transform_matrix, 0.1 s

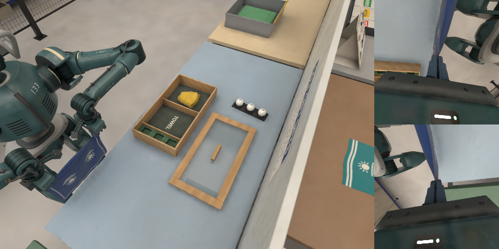R 290 -158 220, -17 -1 -98, 98 2 -17, 2. L 282 94 218, -17 0 -98, -98 0 17, 2. Base. Camera 902 -195 1009, -31 52 -80, 87 49 -2
right matrix: -0.025 0.985 -0.173 0.290 1.000 0.023 -0.013 -0.158 -0.009 -0.173 -0.985 0.220; gripper: 0.002
left matrix: 0.004 -0.985 -0.174 0.282 -1.000 -0.004 -0.002 0.094 0.002 0.174 -0.985 0.218; gripper: 0.002
base: 0.000 0.000 0.000

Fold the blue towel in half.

right matrix: -0.024 0.984 -0.176 0.290 1.000 0.022 -0.012 -0.159 -0.007 -0.176 -0.984 0.220; gripper: 0.000
left matrix: 0.005 -0.984 -0.177 0.282 -1.000 -0.004 -0.003 0.093 0.002 0.177 -0.984 0.218; gripper: 0.000
